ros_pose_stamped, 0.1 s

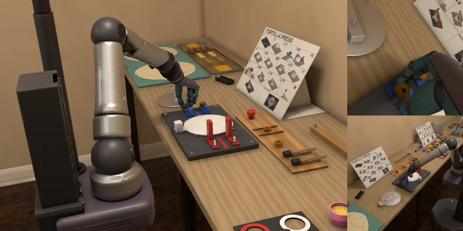R 407 487 51, -1 0 -100, 89 45 -1, 19, tips 15 29 124, 24 63 125, 6 64 125, -10 43 56, -22 42 51. Base. Camera -16 -1067 682, 21 90 -39, 96 -26 -7
pose: {position: {x: 0.4066, y: 0.4866, z: 0.0512}, orientation: {x: -0.523, y: -0.853, z: 0.002, w: 0.007}}
gripper: {position: 0.0190}
thumb: {thumb_x: 0.0148, thumb_y: 0.0293, thumb_z: 0.1243}
index: {index_x: 0.0241, index_y: 0.0629, index_z: 0.1255}
middle: {middle_x: 0.0062, middle_y: 0.0638, middle_z: 0.1250}
ring: {ring_x: -0.0103, ring_y: 0.0426, ring_z: 0.0562}
little: {little_x: -0.0218, little_y: 0.0415, little_z: 0.0513}
base: {forward: 0.0000, left: 0.0000, turn_left: 0.000}

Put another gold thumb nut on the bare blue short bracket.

pose: {position: {x: 0.4073, y: 0.4865, z: 0.0515}, orientation: {x: -0.731, y: -0.682, z: 0.002, w: 0.003}}
gripper: {position: 0.0044}
thumb: {thumb_x: 0.0164, thumb_y: 0.0430, thumb_z: 0.1203}
index: {index_x: 0.0232, index_y: 0.0549, index_z: 0.1235}
middle: {middle_x: 0.0062, middle_y: 0.0583, middle_z: 0.1230}
ring: {ring_x: -0.0105, ring_y: 0.0426, ring_z: 0.0561}
little: {little_x: -0.0214, little_y: 0.0415, little_z: 0.0511}
base: {forward: 0.0001, left: 0.0000, turn_left: 0.000}
